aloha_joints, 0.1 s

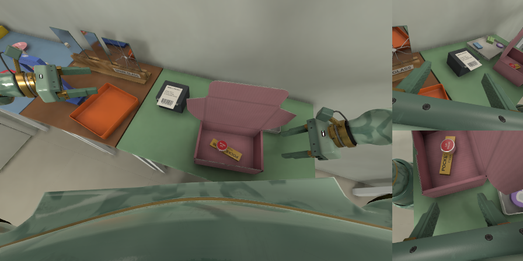R joints 42 101 -72 134 -88 39 -68, 282 -307 132, 13 53 -84, 96 -26 -1, 67. L joints 28 72 -31 93 -53 60 -100, 502 329 225, 42 -84 -34, -89 -45 0, 90. Torso joints 322. Base. Camera 134 -3 576, 43 -2 -90, -5 -100 0
[0.490, 1.256, -0.533, 1.619, -0.927, 1.044, -1.746, 0.82, 0.735, 1.757, -1.265, 2.340, -1.530, 0.685, -1.185, 0.61, 0.322, 0.000, 0.000, 0.000]

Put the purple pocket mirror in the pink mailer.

[0.492, 1.252, -0.536, 1.616, -0.930, 1.045, -1.746, 0.82, 0.841, 1.804, -1.358, 2.199, -1.282, 0.762, -1.523, 0.61, 0.323, 0.000, 0.000, 0.000]
